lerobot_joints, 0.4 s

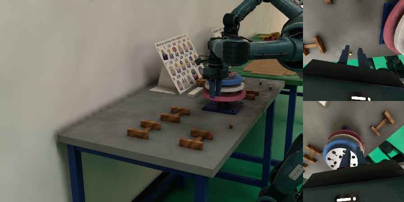R joints 127 17 -121 106 -58 65 110, 398 -40 196, 1 1 -100, -61 -80 -1, 19. L joints 100 63 -103 126 -89 84 41, 364 241 129, 0 1 -100, -36 -93 -1, 26. Torso joints 419. Base. Camera -166 1730 620, 47 -83 -31, -88 -48 -3
{"right_j1.pos": 127.2, "right_j2.pos": 16.7, "right_j3.pos": -121.0, "right_j4.pos": 106.1, "right_j5.pos": -58.0, "right_j6.pos": 64.9, "right_j7.pos": 109.7, "right_grip.pos": 17, "left_j1.pos": 100.1, "left_j2.pos": 62.6, "left_j3.pos": -103.0, "left_j4.pos": 125.7, "left_j5.pos": -88.7, "left_j6.pos": 84.4, "left_j7.pos": 41.3, "left_grip.pos": 24, "t1.pos": 418.7, "forward.pos": 0.0, "left.pos": 0.0, "turn_left.pos": 0.0}

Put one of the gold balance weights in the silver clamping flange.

{"right_j1.pos": 123.0, "right_j2.pos": 29.6, "right_j3.pos": -122.7, "right_j4.pos": 106.8, "right_j5.pos": -66.2, "right_j6.pos": 68.8, "right_j7.pos": 75.8, "right_grip.pos": 0, "left_j1.pos": 95.4, "left_j2.pos": 64.3, "left_j3.pos": -106.3, "left_j4.pos": 130.3, "left_j5.pos": -95.5, "left_j6.pos": 80.1, "left_j7.pos": 26.6, "left_grip.pos": 24, "t1.pos": 419.7, "forward.pos": 0.0, "left.pos": 0.2, "turn_left.pos": 0.0}
